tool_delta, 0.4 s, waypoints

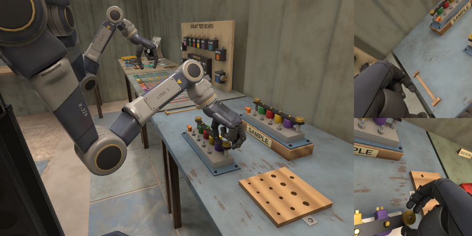R 134 341 562, -1 100 0, 93 1 -36, 29, tips 15 24 124, 24 68 125, 6 68 125, -10 41 61, -21 39 56. L -134 168 958, 0 100 0, -99 0 -13, 25, tips 15 -17 125, 15 -70 126, 6 -44 74, -10 -41 66, -21 -39 59. Base. Camera 425, -2 41 91, 100 5 0

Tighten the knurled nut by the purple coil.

R500500499499500400499t500501500i500500500m500500500r500499504l500500503 L565447524500500538490t500489499i501508499m500500500r500500500l500500500 B500500500
